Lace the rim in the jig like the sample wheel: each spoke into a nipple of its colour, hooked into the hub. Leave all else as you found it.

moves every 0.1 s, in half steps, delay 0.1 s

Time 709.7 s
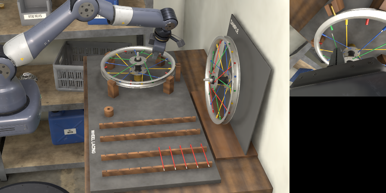C534 R511729667481591536487533407001e447648619

hold
hold
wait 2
R498498496
R500498494
hold
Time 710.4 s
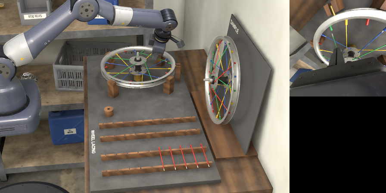C534 R511729667481591536486533407001e447648618

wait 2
R499500499
R499504499500500497500
R500506500
R501504499500500497500
R503504497
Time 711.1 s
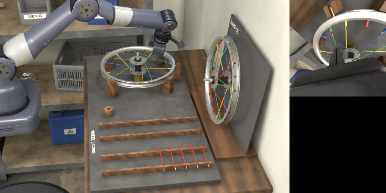C534 R512730667482592536487534407001e447648618

R503502497
R504500498
R504500498501500499500
R504500498
R504500498
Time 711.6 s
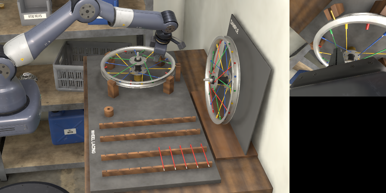C534 R513731667483592536487534407001e447649618

hold
R499500499500500497500
hold
R499500499500500497500
hold
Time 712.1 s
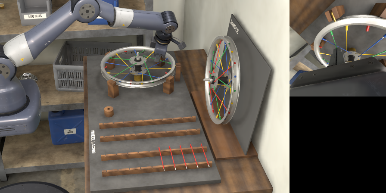C534 R514732667485592536488534407001e447649618

R499500499500500497500
hold
R497500497501500496500
R499502499500500494500
R499502499500500494500
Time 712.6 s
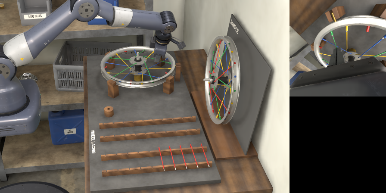C534 R514732667487592536489535407001e447648618

R499500499501500496500
hold
hold
R500498497500500500513
hold
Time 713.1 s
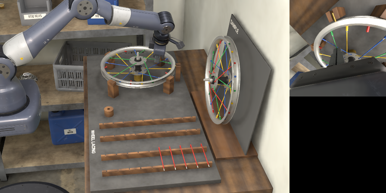C534 R514733667490593536490535407002e446646618

hold
hold
R497496497
R497484492
R498470482497504500500
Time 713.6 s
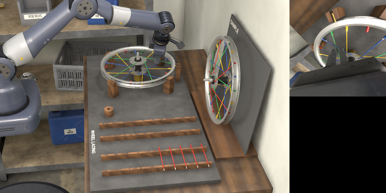C534 R514731666490593536490535407014e445645618

R498470452494510503500
R500476421493516505500
R500484391489522506500
R501492375486528506500
R501500370483532506500
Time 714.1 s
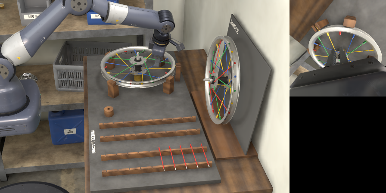C534 R514726643492595530472526408014e443637608

R501504370483534506500
R501508370483536506500
R501510370482540505500
R501512370480540504500
R501514370482540502500
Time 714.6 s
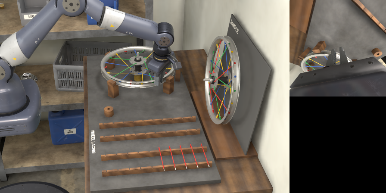C534 R515729608495599516440510420014e441634594

R501514370482542502500
R499514371482542502500
R501516370482542499500
R502516371483540498500
R501516370484540496500
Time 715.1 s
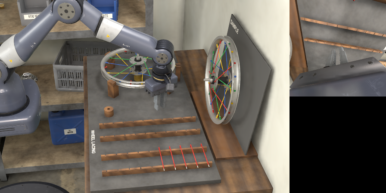C534 R515733576498600503416500446014e441634584

R501516373486538495500
R500516374486536495500
R501516375486532495500
R501518384488526495500
R501522402491522495500
